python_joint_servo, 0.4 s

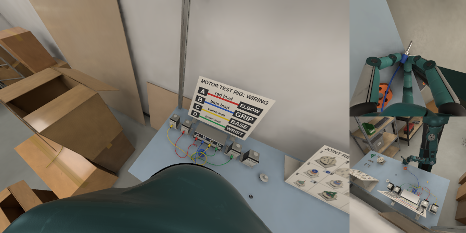R joints 91 -17 110 -2 -44 140, 10 -313 16, -44 -25 -86, -48 88 -1, 10, tips 0 -26 153, 8 5 154, -4 2 152. Torso joints 716. Base. Camera 101 23 822, 57 17 -81, 29 -96 0
arm.servo_j([1.580, -0.304, 1.927, -0.031, -0.765, 2.448])
arm.gripper.move(0.010)
arm.move_thumb(0.000, -0.026, 0.153)
arm.move_index(0.008, 0.005, 0.154)
arm.move_middle(-0.004, 0.002, 0.152)
torso.move(0.716)
base.move(0.000, 0.000, 0.000)

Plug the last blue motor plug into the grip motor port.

arm.servo_j([1.580, -0.300, 1.908, -0.033, -0.760, 2.452])
arm.gripper.move(0.022)
arm.move_thumb(0.000, 0.003, 0.137)
arm.move_index(-0.029, -0.017, 0.119)
arm.move_middle(0.028, -0.017, 0.121)
